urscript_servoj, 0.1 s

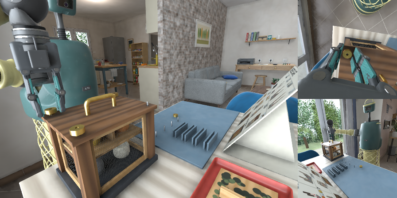R joints 112 73 88 120 -75 -103 -112, 580 -382 216, 1 0 -100, 33 94 0, 33. Torso joints 491. Base. Camera 970 -546 328, -49 82 -29, 86 50 -3
servoj([1.9540, 1.2741, 1.5315, 2.0997, -1.3175, -1.7894, -1.9526])
rq_move(180)
set_torso([0.491])
set_base([0.000, 0.000, 0.0000])

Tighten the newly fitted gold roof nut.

servoj([1.9584, 1.2730, 1.5258, 2.1014, -1.3204, -1.7884, -2.2741])
set_base([0.000, 0.000, 0.0001])
